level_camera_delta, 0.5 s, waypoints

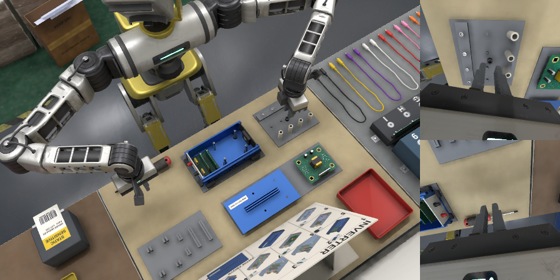R -263 1035 388, 0 100 0, -85 0 -53, 11. L 184 1095 667, 0 100 -1, 34 0 -94, 19. Base. Camera 1155, -6 89 46, 100 7 0

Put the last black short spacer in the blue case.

R500500500 L500540500500499500500 B500500500
